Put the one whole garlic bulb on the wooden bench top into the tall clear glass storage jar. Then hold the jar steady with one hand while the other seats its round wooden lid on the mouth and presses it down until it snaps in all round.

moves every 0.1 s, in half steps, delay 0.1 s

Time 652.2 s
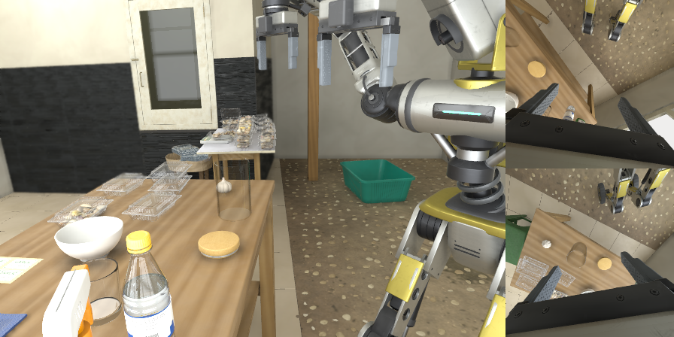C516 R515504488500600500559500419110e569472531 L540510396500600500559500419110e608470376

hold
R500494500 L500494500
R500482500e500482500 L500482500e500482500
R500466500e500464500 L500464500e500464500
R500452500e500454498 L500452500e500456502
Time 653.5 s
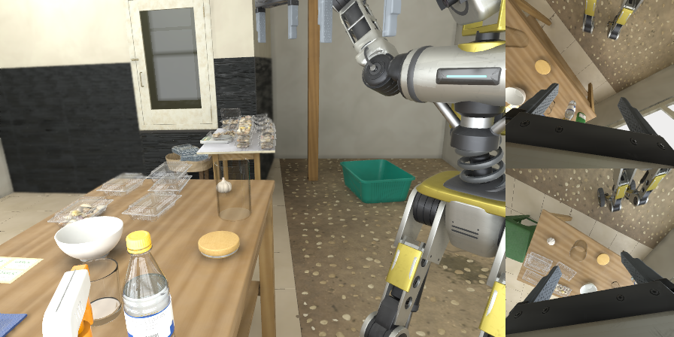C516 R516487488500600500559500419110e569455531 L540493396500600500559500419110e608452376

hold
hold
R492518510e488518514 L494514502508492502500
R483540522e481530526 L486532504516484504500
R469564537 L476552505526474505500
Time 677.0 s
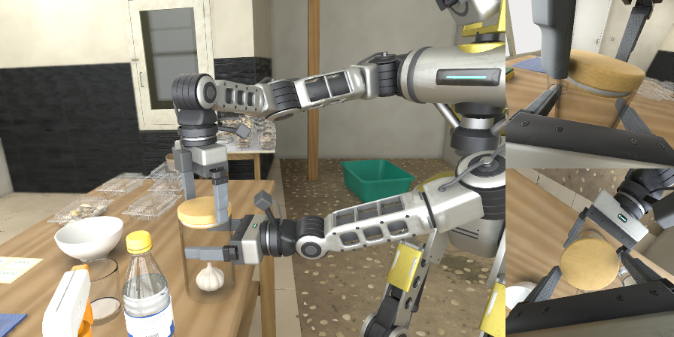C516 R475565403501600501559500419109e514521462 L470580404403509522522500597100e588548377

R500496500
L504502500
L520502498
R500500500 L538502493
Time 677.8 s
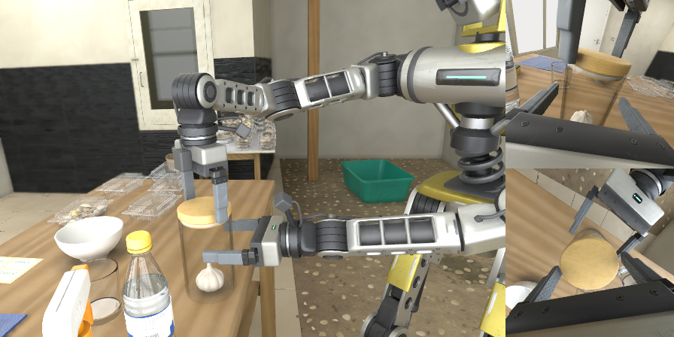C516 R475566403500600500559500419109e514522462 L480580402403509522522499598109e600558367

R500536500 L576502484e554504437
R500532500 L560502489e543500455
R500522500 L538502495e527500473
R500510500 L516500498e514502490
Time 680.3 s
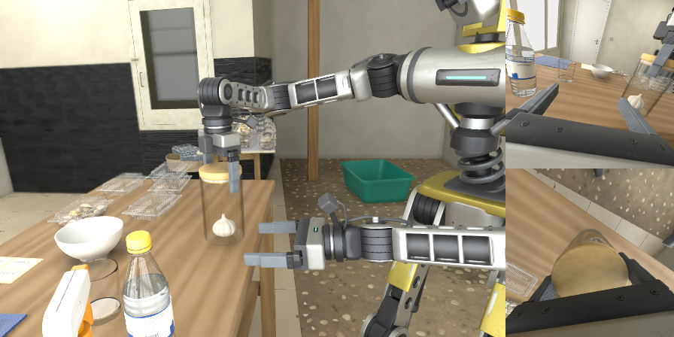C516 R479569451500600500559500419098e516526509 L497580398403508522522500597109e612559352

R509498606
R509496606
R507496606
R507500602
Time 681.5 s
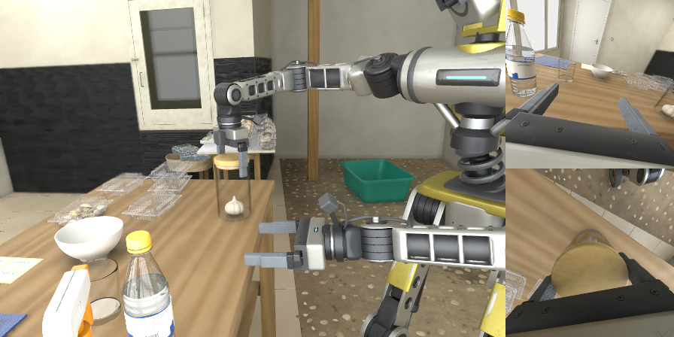C516 R482574493500600500559500419098e536512540 L497580398403508522522500597109e612559352

hold
R500498500
hold
hold
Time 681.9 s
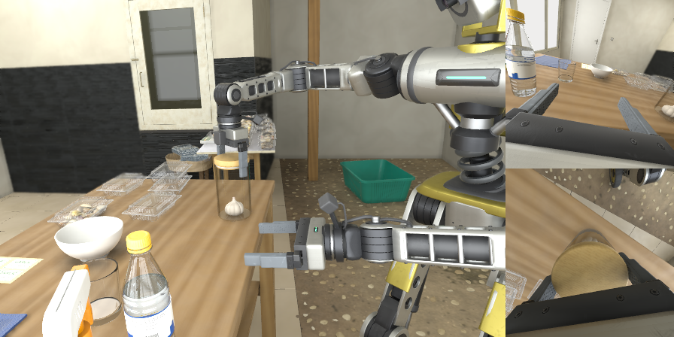C516 R482574493500600500559500419098e536512540 L497580398403508522522500597109e612559352

L500500500
R500500500500500500511
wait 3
R500498500
R500484500
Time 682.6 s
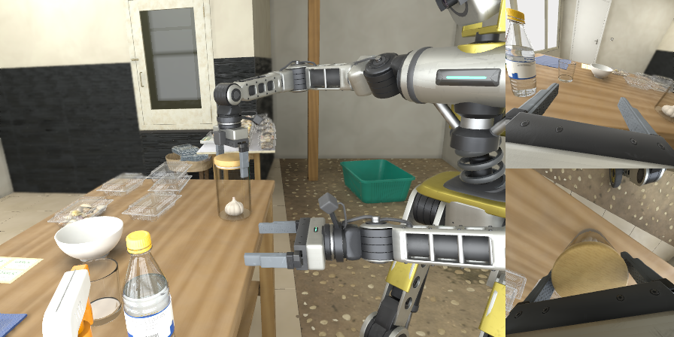C516 R482574493500600500559500419109e536512540 L497580398403508522522500597109e612559352

R500466500
R500444500
R504430500
R516424498
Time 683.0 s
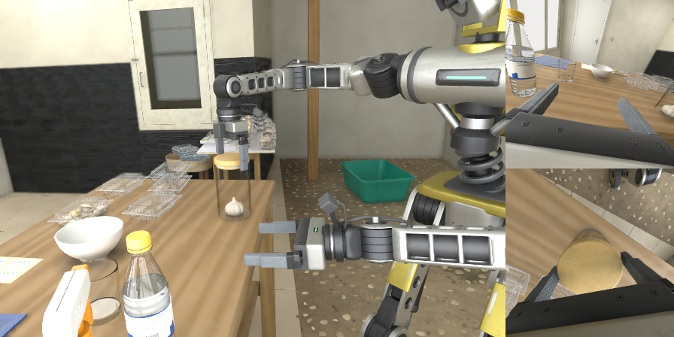C516 R482567493500600500559500419109e536511541 L497580398403508522522500597109e612559352

R532428497
R548440497
R556454497
R548468497
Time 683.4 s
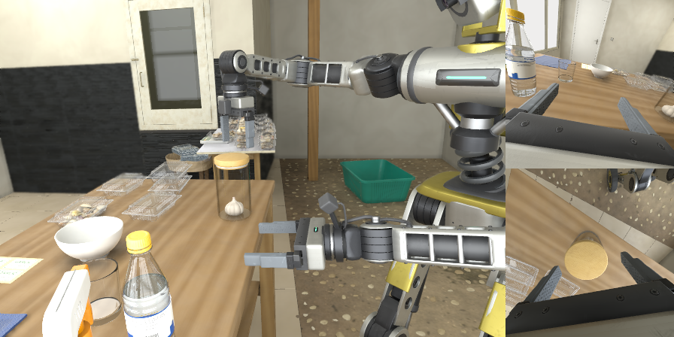C516 R489552492500600500559500419109e539508543 L497580398403508522522500597109e612559352

R532478497
R514490498
R504498500
hold
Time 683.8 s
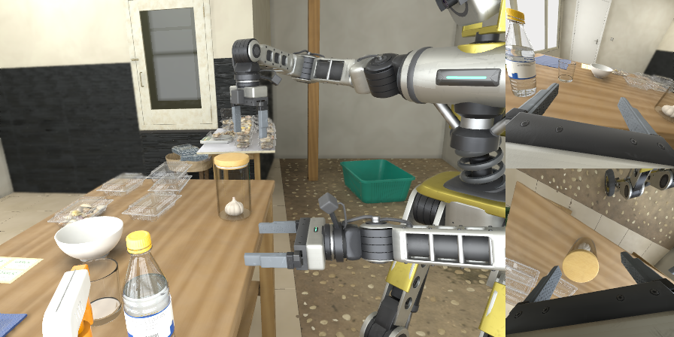C516 R496547492500600500559501419109e543505545 L497580398403508522522500597109e612559352

hold
hold
hold
hold
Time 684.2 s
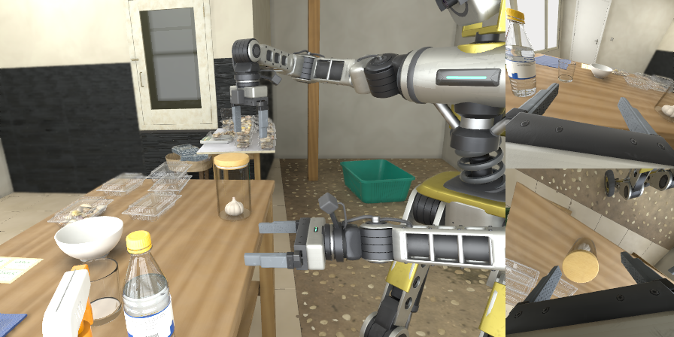C516 R496547492500600500559500419109e543505545 L497580398403508522522500597109e612559352

hold
hold
hold
hold
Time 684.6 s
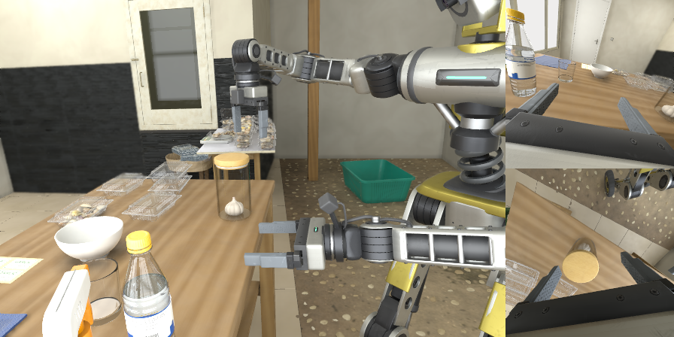C516 R496547492500600500559500419109e542505545 L497580398403508522522500597109e612559352

done
